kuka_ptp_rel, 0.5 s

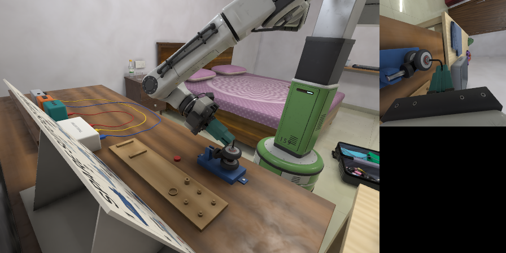R joints -30 93 133 82 -79 -110 -72, 741 166 123, -32 85 -43, -15 40 90, 3. Torso joints 417. Camera 1093 461 370, -54 -72 -44, -82 57 7

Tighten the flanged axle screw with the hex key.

PTP_REL {A1 0.68, A2 1.81, A3 1.19, A4 8.53, A5 6.04, A6 2.31, A7 0.02}
GRIP(0.0)
